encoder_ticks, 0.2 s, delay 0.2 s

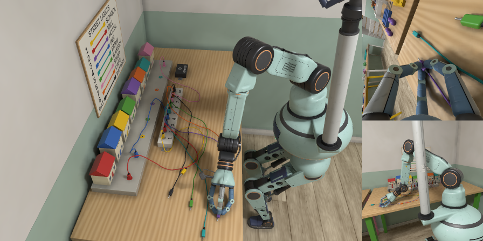R joints -41 45 117 131 43 4, 288 487 775, 6 82 -57, -4 -57 -82, 8, tips 0 -10 145, 13 4 146, -12 4 146. Torso joints 211. Base. Camera 329 1077 1790, 11 -71 -69, -99 -13 -2
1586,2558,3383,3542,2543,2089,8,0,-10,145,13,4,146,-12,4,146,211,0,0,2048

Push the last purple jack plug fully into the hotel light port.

1581,2526,3395,3531,2528,2110,24,0,12,130,-20,-12,118,21,-12,117,211,0,0,2048
